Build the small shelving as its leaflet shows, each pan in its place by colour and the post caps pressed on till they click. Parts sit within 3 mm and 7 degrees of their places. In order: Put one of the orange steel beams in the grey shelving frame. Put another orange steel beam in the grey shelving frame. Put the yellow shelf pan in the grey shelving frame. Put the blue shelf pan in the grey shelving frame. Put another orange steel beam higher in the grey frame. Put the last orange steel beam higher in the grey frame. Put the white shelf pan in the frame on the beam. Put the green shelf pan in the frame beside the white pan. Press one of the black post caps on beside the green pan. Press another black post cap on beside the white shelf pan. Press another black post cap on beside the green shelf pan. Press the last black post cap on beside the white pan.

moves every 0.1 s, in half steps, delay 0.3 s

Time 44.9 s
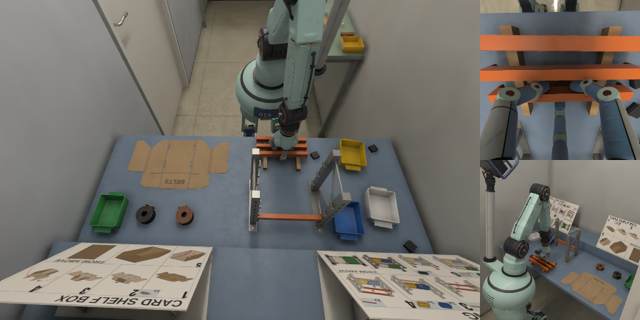C559 R541699379500600500584500445031t500471647i526513647m489506649e536552400

R500456500
R500460500
R500474500
R500484500
R500492500
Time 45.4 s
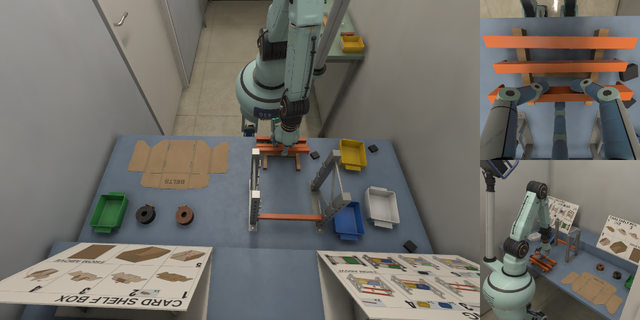C559 R541689379500600500584500445031t500471647i526513647m489506649e535545410

hold
hold
hold
R500488484
R501476463
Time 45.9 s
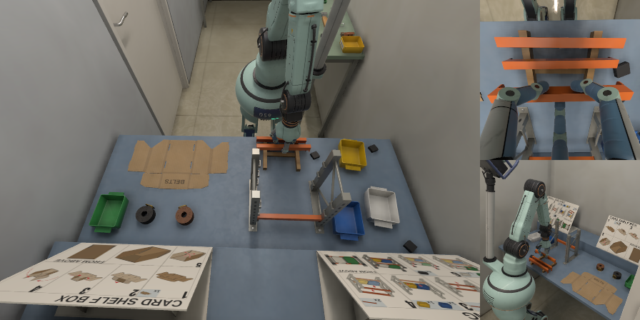C559 R541686379500600500584500445031t500471647i526513647m489506649e535544412

R501472435497498500500
R499474413496496501500
R500482405496494501500
R501492409
R501512440497498500500
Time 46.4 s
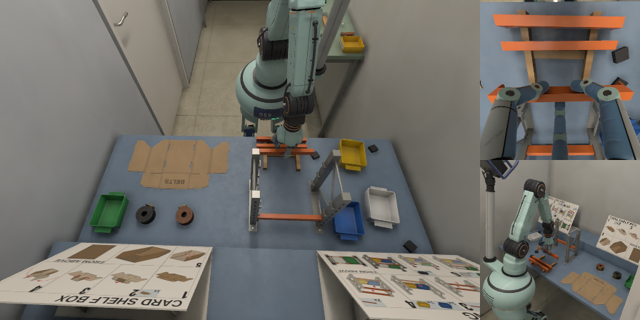C559 R541681366500600498584499447031t500471647i526513647m489506649e535544412

R499526473
R499520493
hold
hold
hold
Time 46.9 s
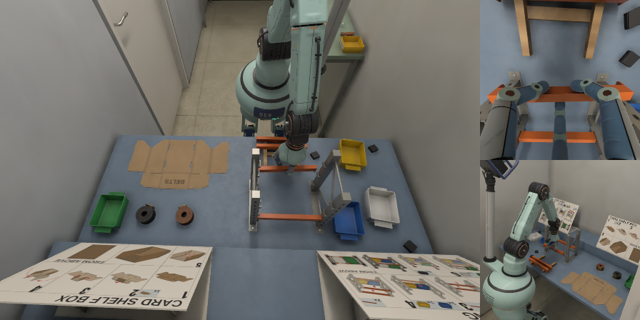C559 R541683352500600497586498448031t500471647i526513647m489506649e535550403

hold
R499500493497500500500
R499500486497498500500
R499498483
R499498483
R497500487
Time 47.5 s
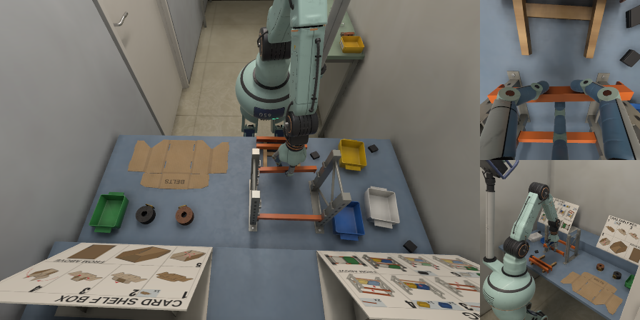C559 R541684351500600495586498449031t500471647i526513647m489506649e535550403

R495500491
R495500497
R496500498
R497498497500502500500
R499498493500504500500
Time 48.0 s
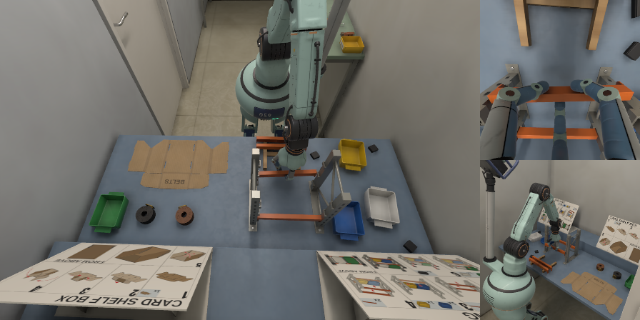C559 R540683348500600495586498449031t500471647i526513647m489506649e535551401

R500500487500506500500
R499500483500506500500
R500500484500504500500
R501498489500504500500
R502498493
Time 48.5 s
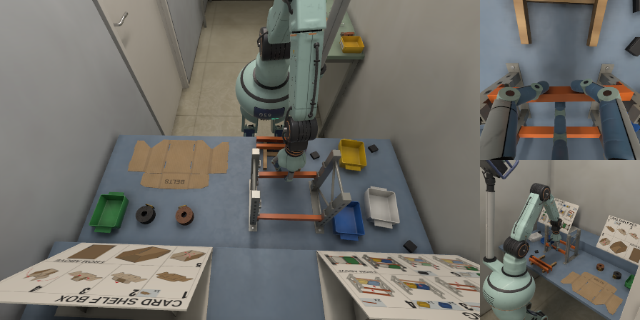C559 R540683346500600495584498446031t500471647i526513647m489507649e535552400

hold
R500500500
hold
hold
R500504500
